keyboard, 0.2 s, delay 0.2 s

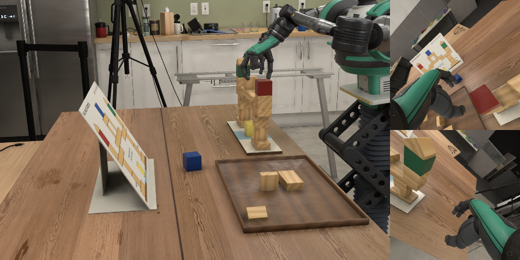R 258 376 2257, 1 100 0, -100 1 -10, 56, tips 15 11 125, 24 82 126, 6 82 126, -10 40 66, -22 39 60. L 206 288 1653, 0 100 0, 100 0 10, 56, tips 15 -11 125, 24 -82 125, 6 -82 126, -10 -40 66, -22 -39 60. Base. Camera 580, -1 28 96, 100 2 0

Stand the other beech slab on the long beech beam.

R> x1 L> a1 f24 s41
